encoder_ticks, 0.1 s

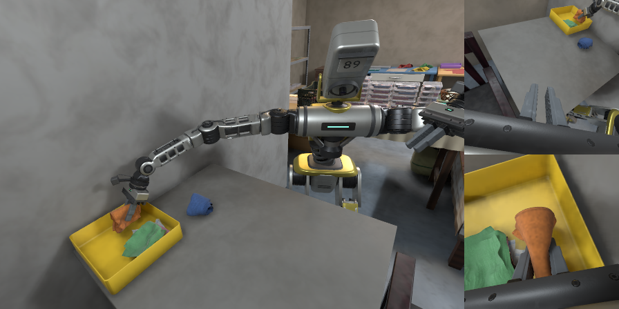R joints 83 77 -101 38 104 -43 -9, 433 -778 66, 44 -36 -82, -54 -84 7, 22. L joints 117 73 -80 125 126 -64 -10, 355 142 348, 29 -71 -64, -92 -38 0, 14. Torso joints 335. Base. Camera 982 -187 637, -86 -23 -45, -22 97 -8
2996,2922,894,2482,3235,1558,1945,22,3374,2884,1135,3469,3486,1322,1938,14,335,0,0,2048

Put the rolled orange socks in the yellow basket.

2976,2915,897,2472,3253,1574,1935,20,3374,2884,1135,3469,3486,1322,1938,14,335,0,0,2048
